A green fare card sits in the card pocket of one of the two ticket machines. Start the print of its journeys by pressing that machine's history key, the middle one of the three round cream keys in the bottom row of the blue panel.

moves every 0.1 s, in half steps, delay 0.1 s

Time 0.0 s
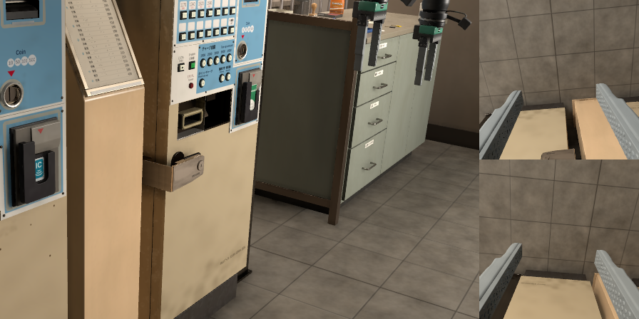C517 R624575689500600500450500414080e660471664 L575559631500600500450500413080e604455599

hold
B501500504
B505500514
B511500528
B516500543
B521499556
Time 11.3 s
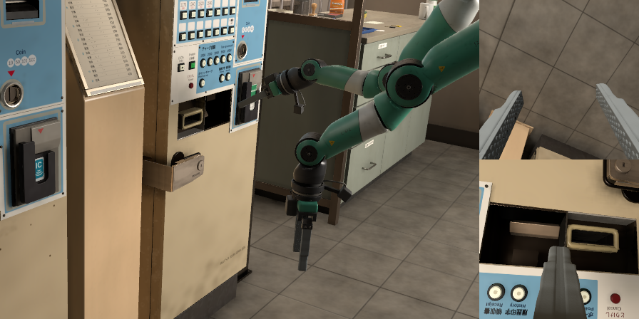C517 R506608736423551538456499410000e606572680 L544659585500600500505500400080e586555574

R480430568511510515500
R475450548507506510500
R482474526
hold
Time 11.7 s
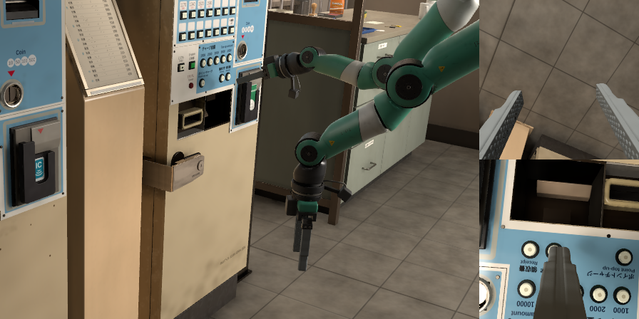C517 R504594749421540546450500413000e602569685 L544659585500600500505500400080e586555574

hold
R500500500
hold
hold
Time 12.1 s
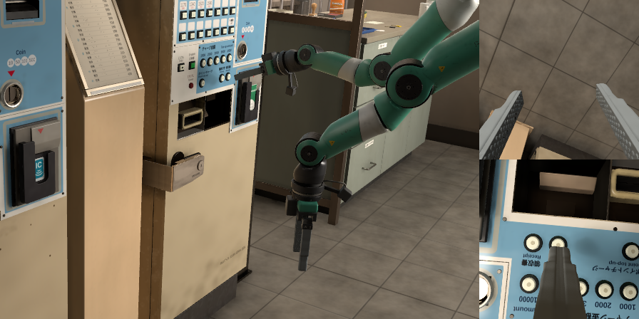C517 R502593750421539546450500414000e601568686 L544659585500600500505500400080e586555574

R487508507
R475516516
R462520523
R459518525
R465514520
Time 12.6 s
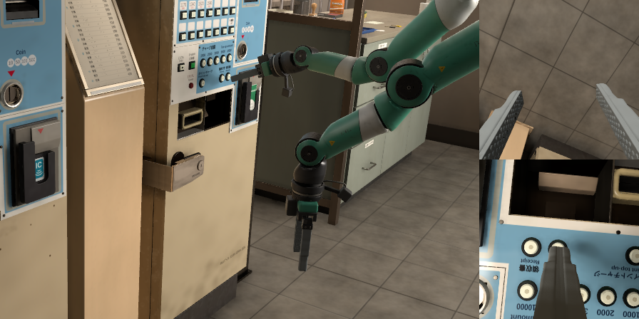C517 R499595752420539546450500414000e597564688 L544659585500600500505500400080e586555574

R475508516
R483504510
R490502507
R494502505
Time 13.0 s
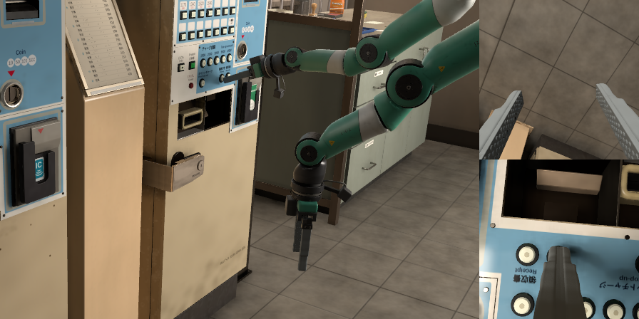C517 R494597755420539546450500414000e591557692 L544659585500600500505500400080e586555574

R495500504
R495500504
R494500505
hold
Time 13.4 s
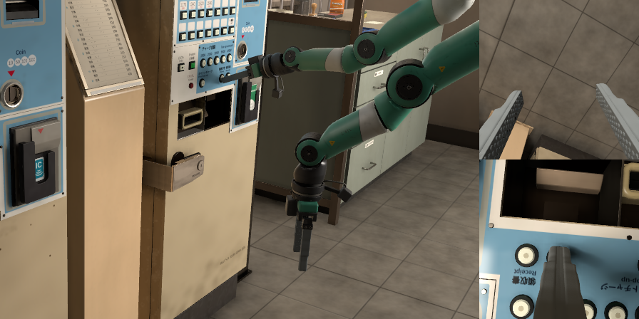C517 R493597756420539546450500414000e590555693 L544659585500600500505500400080e586555574

hold
hold
hold
R514500492
R535500480500500500540
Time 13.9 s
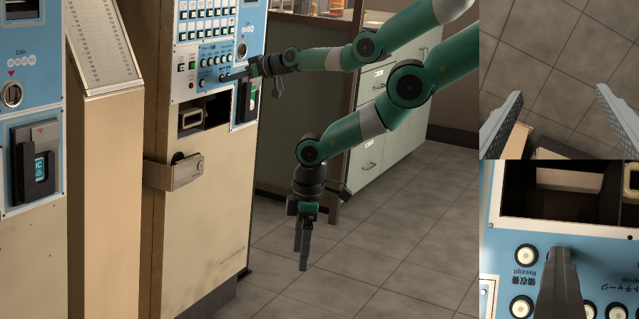C517 R493597756420539546450500414000e589555693 L544659585500600500505500400080e586555574

R567504459500500500540
R593510445500500500540
R606512435500500500540
R605512437500500500540
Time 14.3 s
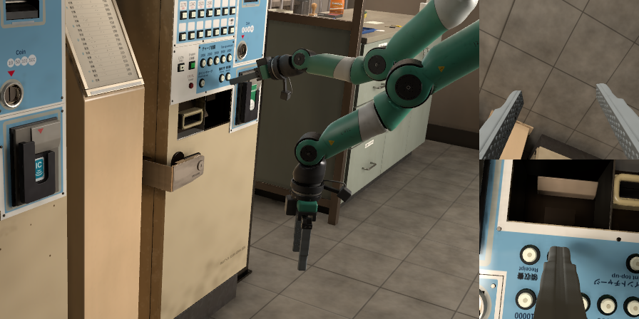C517 R501597751420539546450500414000e600567687 L544659585500600500505500400080e586555574

R584508449500500500540
R562506463500500500540
R534504478500500500538
hold
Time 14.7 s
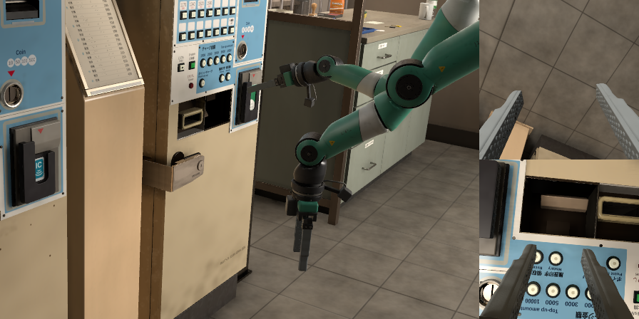C517 R517599742421539546450500414056e614577677 L544659585500600500505500400080e586555574

hold
R500500500
hold
hold
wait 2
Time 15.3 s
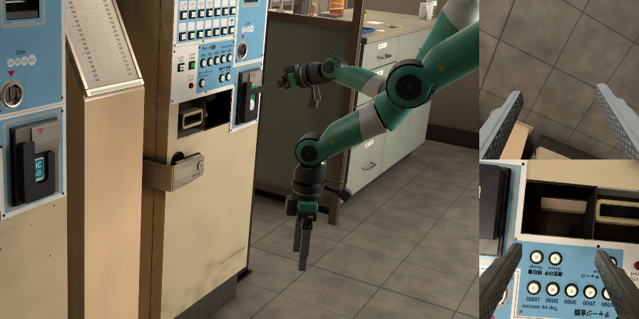C517 R519599741421539546450500414080e616578675 L544659585500600500505500400080e586555574

hold
hold
hold
hold
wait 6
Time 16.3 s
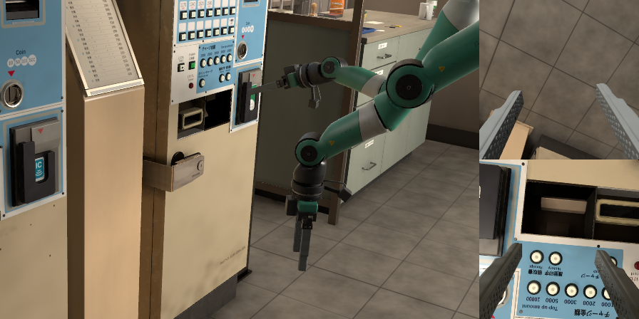C517 R519599741421539546450500414080e616578675 L544659585500600500505500400080e586555574

done
